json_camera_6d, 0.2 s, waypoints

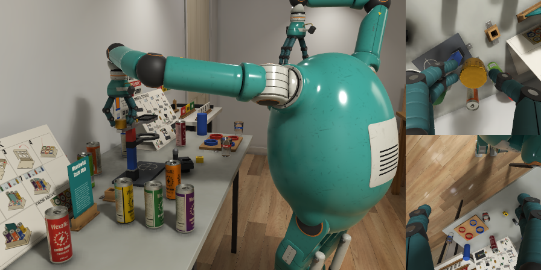R 368 -299 1384, 0 97 26, -77 17 -62, 126, tips 0 -75 146, 12 74 147, -12 74 147. L -292 -50 1233, -1 97 23, -73 16 -67, 46, tips 0 32 145, 12 -31 147, -12 -31 147. Base. Camera 523, 0 -97 -25
{"right": {"position": [0.368, -0.299, 1.384], "rotation": [0.643, 0.196, -0.740, -0.766, 0.166, -0.622], "gripper": 0.126, "thumb": [0.000, -0.075, 0.146], "index": [0.012, 0.074, 0.147], "middle": [-0.012, 0.074, 0.147]}, "left": {"position": [-0.292, -0.050, 1.233], "rotation": [0.686, 0.174, -0.706, -0.727, 0.155, -0.669], "gripper": 0.046, "thumb": [0.000, 0.032, 0.145], "index": [0.012, -0.031, 0.147], "middle": [-0.012, -0.031, 0.147]}, "base": [0.000, 0.000, 0.000]}

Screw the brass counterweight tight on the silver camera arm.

{"right": {"position": [0.368, -0.299, 1.384], "rotation": [0.643, 0.196, -0.740, -0.765, 0.166, -0.622], "gripper": 0.126, "thumb": [0.000, -0.075, 0.146], "index": [0.012, 0.074, 0.147], "middle": [-0.012, 0.074, 0.147]}, "left": {"position": [-0.291, -0.050, 1.232], "rotation": [0.956, 0.072, -0.286, -0.295, 0.222, -0.929], "gripper": 0.041, "thumb": [0.000, 0.029, 0.145], "index": [0.012, -0.027, 0.147], "middle": [-0.012, -0.027, 0.147]}, "base": [0.000, 0.000, 0.000]}
